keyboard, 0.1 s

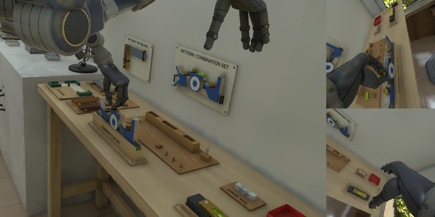R 150 92 680, 0 100 0, 83 0 56, 96, tips 15 -12 123, 21 106 124, 4 106 125, -13 107 122, -28 104 102. L -128 404 1092, 0 100 0, -89 0 46, 9, tips 15 -35 124, 24 -60 125, 6 -59 124, -10 -43 56, -22 -42 51. Base. Camera 534, 4 34 94, 99 -12 0

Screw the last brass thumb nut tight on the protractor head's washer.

L> d1 w1 e11 x9
